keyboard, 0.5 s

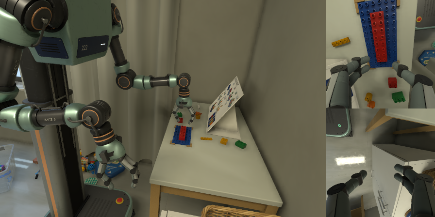R -102 464 463, 32 94 -15, 94 -33 -7, 62, tips 0 -40 146, 12 39 147, -12 39 147. L 149 497 990, 10 100 -1, -94 10 34, 50, tips 0 35 145, 12 -32 146, -12 -32 146. Base. Camera 569, 2 40 92, 100 -6 0

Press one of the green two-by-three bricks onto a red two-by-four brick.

L> a7 r22 w78 i9 e22 l13 z11 thumb 0 0 1 index 0 -1 1
